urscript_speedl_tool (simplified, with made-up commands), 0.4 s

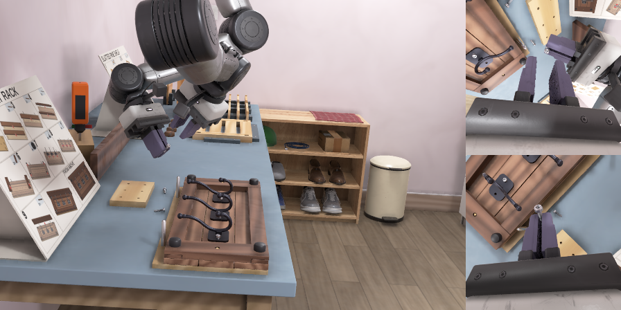R -141 330 1273, 52 75 -42, -62 -2 -79, 3. L -87 266 1223, -47 80 37, -69 -59 41, 21. Base. Camera 462, 2 25 97, 100 -6 0

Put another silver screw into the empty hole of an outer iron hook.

right: speedl(in_tool([0.001, -0.003, -0.007, -0.02, 0.04, 0.08]), a=5)
right: rq_move(255)
left: speedl(in_tool([-0.033, 0.016, 0.069, -0.12, -0.05, 0.10]), a=5)
left: rq_move(199)
set_base([0.000, 0.000, 0.000])
